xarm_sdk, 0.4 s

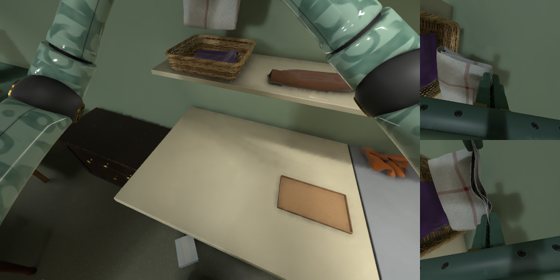R 683 15 1403, 97 11 -22, 22 -5 97, 3. L 708 138 1405, 94 -24 -22, 22 -5 97, 3. Base. Head 6 46. Camera 136 8 1406, 69 7 -72, 10 -99 0
right.set_servo_cartesian([682.6, 15.4, 1403.0, 102.7, -4.1, 95.5])
right.set_gripper_position(23)
left.set_servo_cartesian([707.7, 138.4, 1405.3, 103.0, 0.4, 75.6])
left.set_gripper_position(26)
base.move(0.0, 0.0, 0.0)
head.move(5.8, 45.8)

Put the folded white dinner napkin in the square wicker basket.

right.set_servo_cartesian([723.1, 3.5, 1387.4, 100.0, -3.1, 93.4])
right.set_gripper_position(0)
left.set_servo_cartesian([752.8, 124.8, 1390.3, 99.9, 0.0, 73.2])
left.set_gripper_position(39)
